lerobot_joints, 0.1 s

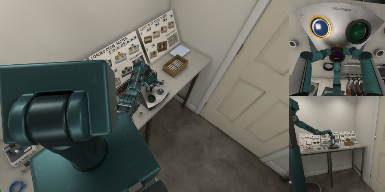R joints 42 52 43 -34 -74 -119, 483 -441 67, 0 0 -100, 16 99 0, 38, tips 0 -27 151, 24 14 151, -24 14 151. Torso joints 714. Base. Camera -91 -41 965, 48 -30 -82, -51 -86 2
{"j1.pos": 41.9, "j2.pos": 52.3, "j3.pos": 43.1, "j4.pos": -34.0, "j5.pos": -74.1, "j6.pos": -119.3, "grip.pos": 26, "thumb_x.pos": 0.0, "thumb_y.pos": -26.8, "thumb_z.pos": 151.0, "index_x.pos": 23.9, "index_y.pos": 13.8, "index_z.pos": 151.3, "middle_x.pos": -24.2, "middle_y.pos": 13.9, "middle_z.pos": 151.1, "t1.pos": 714.4, "forward.pos": 0.0, "left.pos": 0.0, "turn_left.pos": 0.0}

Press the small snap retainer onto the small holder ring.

{"j1.pos": 41.8, "j2.pos": 52.5, "j3.pos": 40.3, "j4.pos": -34.5, "j5.pos": -71.9, "j6.pos": -117.6, "grip.pos": 16, "thumb_x.pos": 0.0, "thumb_y.pos": 3.8, "thumb_z.pos": 134.2, "index_x.pos": -17.1, "index_y.pos": -6.2, "index_z.pos": 122.3, "middle_x.pos": 15.9, "middle_y.pos": -6.1, "middle_z.pos": 123.1, "t1.pos": 714.4, "forward.pos": 0.0, "left.pos": 0.0, "turn_left.pos": 0.0}
